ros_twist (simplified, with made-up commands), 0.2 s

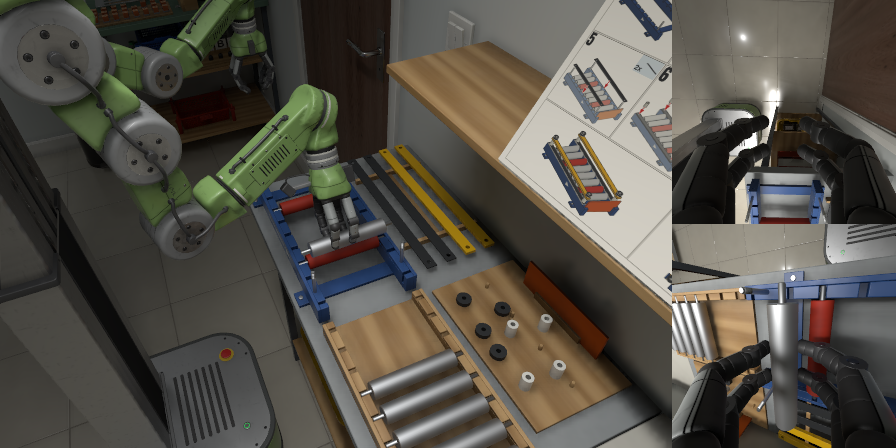R 438 -185 118, 1 -40 -92, 1 92 -40, 25, tips 18 -20 146, 18 21 146, -18 21 146, -18 -20 146. L 442 421 169, 0 0 -100, 100 0 0, 33, tips 18 25 147, 18 -25 147, -18 -25 147, -18 25 147. Base. Camera 190 -835 799, 25 69 -68, 92 -39 -5

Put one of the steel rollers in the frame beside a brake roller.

right_twist: {linear: {x: 0.004, y: 0.195, z: -0.089}, angular: {x: 0.01, y: 0.01, z: -0.01}}
right_gripper: {position: 0.010}
right_thumb: {thumb_x: 0.000, thumb_y: 0.000, thumb_z: 0.000}
right_index: {index_x: 0.000, index_y: 0.000, index_z: 0.000}
right_middle: {middle_x: 0.000, middle_y: 0.000, middle_z: 0.000}
right_ring: {ring_x: 0.000, ring_y: 0.000, ring_z: 0.000}
left_twist: {linear: {x: 0.000, y: 0.000, z: 0.000}, angular: {x: 0.00, y: 0.00, z: 0.00}}
left_gripper: {position: 0.033}
left_thumb: {thumb_x: 0.000, thumb_y: 0.000, thumb_z: 0.000}
left_index: {index_x: 0.000, index_y: 0.000, index_z: 0.000}
left_middle: {middle_x: 0.000, middle_y: 0.000, middle_z: 0.000}
left_ring: {ring_x: 0.000, ring_y: 0.000, ring_z: 0.000}
cmd_vel: {linear: {x: 0.000, y: 0.000}, angular: {z: 0.00}}
